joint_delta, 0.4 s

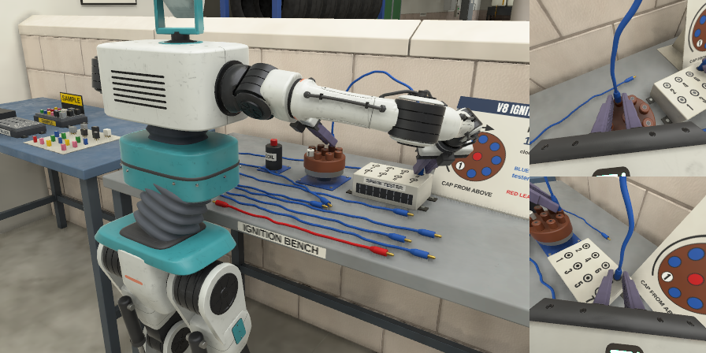R joints 39 85 -51 86 128 -45 -61, 529 -446 90, 58 47 -67, 64 -77 0, 22. L joints 82 -1 -94 93 33 -76 82, 539 -150 122, 71 -26 -65, -35 -94 0, 21. Torso joints 391. Base. Camera -728 -795 521, 77 54 -34, 57 -82 -1

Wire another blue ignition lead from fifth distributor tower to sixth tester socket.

R497516502507513497494499 L504504505519504485504509 B500500500
